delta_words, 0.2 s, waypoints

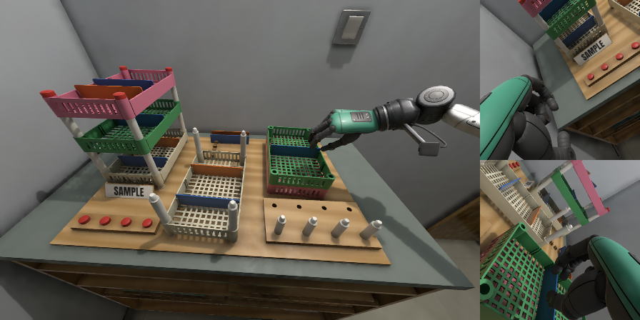R 233 265 381, -30 89 34, -94 -34 6, 22, tips 15 28 124, 23 65 125, 6 65 125, -10 40 66, -21 39 59. L -460 184 32, 0 100 0, -5 0 -100, 19, tips 17 -23 107, 17 -71 107, 7 -44 74, -10 -40 66, -21 -39 60. Base. Camera 1295, 1 64 76, 100 -1 0

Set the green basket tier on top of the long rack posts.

R right 32 down 22 away 27 tipaway 2 cw 2 tipleft 1 close 1t500501500i500500500m500500500r500500500l500500499 L right 0 tipaway 0 open 1t500500500i500500500m500500501r500500500l500500500 B500500500
